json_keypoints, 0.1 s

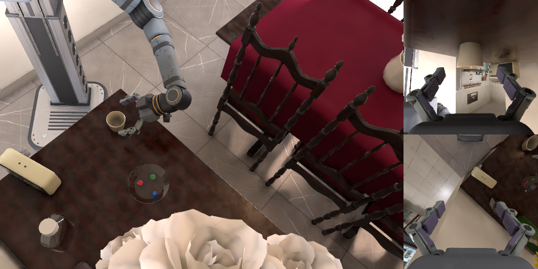R 607 21 408, 0 0 -100, 0 100 0, 106. L 429 370 59, 0 -81 -59, 100 0 0, 106. Camera 965 471 1051, -43 15 -89, 6 99 14
{"right": {"points": [607.5, 20.8, 527.7, 607.3, -42.4, 407.8, 607.2, 83.6, 407.6]}, "left": {"points": [428.9, 467.2, 129.8, 491.9, 370.2, 59.3, 365.9, 369.9, 59.6]}}

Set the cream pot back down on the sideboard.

{"right": {"points": [607.5, 20.9, 528.0, 607.1, -42.3, 408.1, 607.1, 83.6, 407.8]}, "left": {"points": [428.7, 501.0, 166.2, 491.8, 403.8, 95.8, 365.8, 403.6, 96.0]}}
